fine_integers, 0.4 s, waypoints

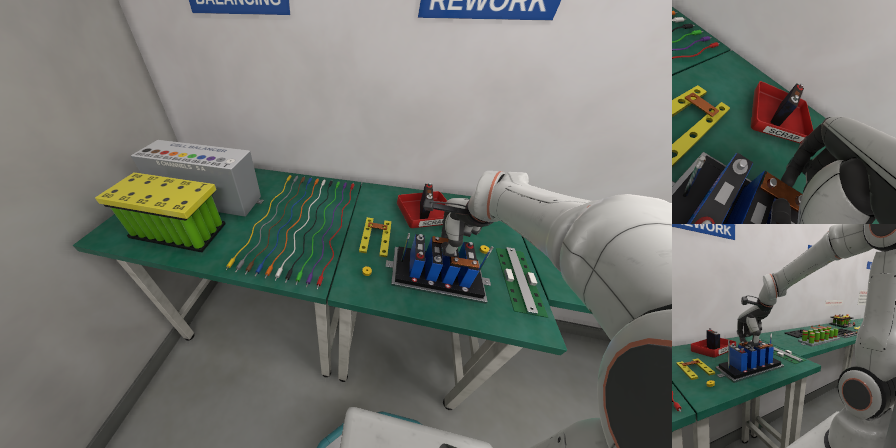R 586 -11 88, -3 1 -100, 100 -5 -3, 7, tips 25 46 154, 26 85 156, 9 64 89, -14 61 80, -31 59 72. Base. Camera 22 175 626, 72 16 -67, 22 -98 0
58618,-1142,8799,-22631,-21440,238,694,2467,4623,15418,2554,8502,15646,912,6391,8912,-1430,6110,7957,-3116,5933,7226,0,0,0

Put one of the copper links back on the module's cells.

58605,-1166,8751,-22633,-21427,241,1237,2417,4198,15439,2441,8946,15670,914,6394,8903,-1452,6153,7924,-3054,5929,7226,-3,-1,-1
